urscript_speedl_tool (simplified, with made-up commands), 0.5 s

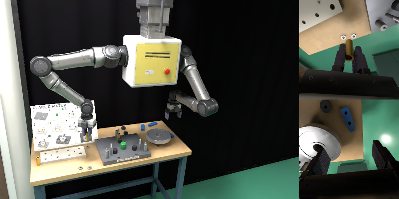R 229 782 1677, 0 100 0, 92 0 40, 94. L -323 751 1297, 0 100 0, 98 0 -18, 19. Base. Camera 945, 2 37 93, 100 -7 0

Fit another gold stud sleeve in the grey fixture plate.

right: speedl(in_tool([0.000, 0.000, 0.000, 0.00, 0.00, 0.00]), a=5)
right: rq_move(0)
left: speedl(in_tool([0.110, 0.203, 0.019, 0.00, -0.01, 0.72]), a=5)
left: rq_move(254)
set_base([0.000, 0.000, 0.000])
